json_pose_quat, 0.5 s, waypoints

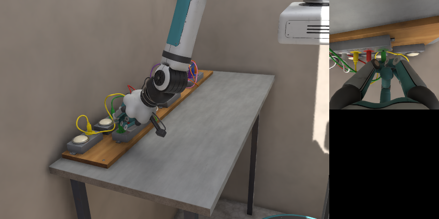R 586 343 74, 74 -13 -66, 63 44 63, 20, tips 0 20 114, -5 6 130, 1 11 144, 15 -16 88, -13 2 145. Base. Camera 78 1074 473, 41 -83 -38, -91 -42 -5
{"arm": {"position": [0.586, 0.343, 0.074], "rotation": [0.381, 0.501, 0.759, 0.165], "gripper": 0.020, "thumb": [0.000, 0.020, 0.114], "index": [-0.005, 0.006, 0.130], "middle": [0.001, 0.011, 0.144], "ring": [0.015, -0.016, 0.088], "little": [-0.013, 0.002, 0.145]}, "base": [0.000, 0.000, 0.000]}

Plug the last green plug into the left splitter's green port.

{"arm": {"position": [0.581, 0.341, 0.054], "rotation": [0.375, 0.502, 0.762, 0.163], "gripper": 0.019, "thumb": [0.000, 0.025, 0.107], "index": [-0.015, 0.005, 0.119], "middle": [-0.006, -0.001, 0.136], "ring": [0.012, -0.017, 0.093], "little": [0.001, 0.006, 0.136]}, "base": [0.000, 0.000, -0.001]}
